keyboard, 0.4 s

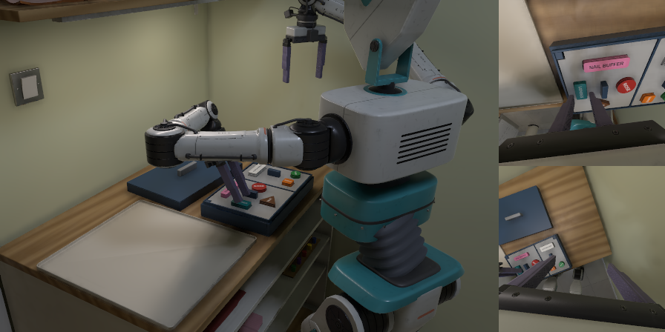R 189 377 1525, 0 100 0, 86 0 52, 128. L -9 639 1164, 42 88 -22, 45 1 89, 37. Base. Camera 1523, 1 42 91, 100 -2 0

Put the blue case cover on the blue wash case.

L> a30 r18 w38 k3 q13 j7
